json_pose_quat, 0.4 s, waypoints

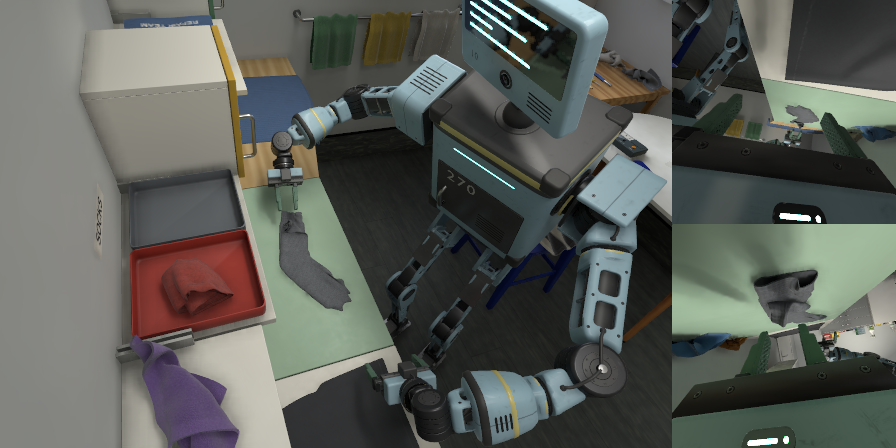R 383 -440 65, 42 73 -54, -87 49 0, 40. L 502 134 80, -35 -66 -67, 88 -48 0, 110. Base. Camera 923 271 1012, -49 -45 -75, -75 66 10
{"right": {"position": [0.383, -0.440, 0.065], "rotation": [0.416, -0.442, 0.758, 0.240], "gripper": 0.040}, "left": {"position": [0.502, 0.134, 0.080], "rotation": [0.210, 0.785, 0.466, -0.351], "gripper": 0.110}, "base": [0.000, 0.000, 0.000]}

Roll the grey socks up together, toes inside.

{"right": {"position": [0.381, -0.443, 0.068], "rotation": [0.413, -0.444, 0.760, 0.236], "gripper": 0.050}, "left": {"position": [0.502, 0.134, 0.079], "rotation": [0.209, 0.784, 0.467, -0.351]}}
